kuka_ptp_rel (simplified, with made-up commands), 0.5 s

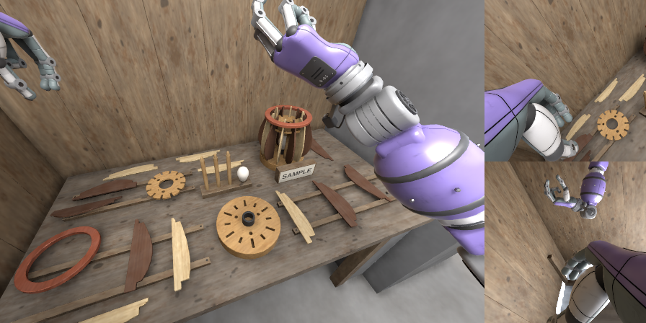R joints 63 44 -29 122 -17 4 -16, 518 -86 551, 78 17 61, -31 94 15, 66, tips 15 6 125, 24 87 125, 6 87 125, -10 40 67. L joints 101 58 -33 97 69 -108 25, 498 342 450, 0 0 -100, -100 0 0, 30, tips 15 -25 125, 23 -69 126, 7 -70 125, -10 -40 66. Torso joints 477. Base. Camera 148 -4 557, 77 -4 -64, -5 -100 0

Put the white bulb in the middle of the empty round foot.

R: PTP_REL {A1 -8.85, A2 1.36, A3 2.91, A4 -0.10, A5 18.01, A6 -24.49, A7 16.91}
L: GRIP(30.0)
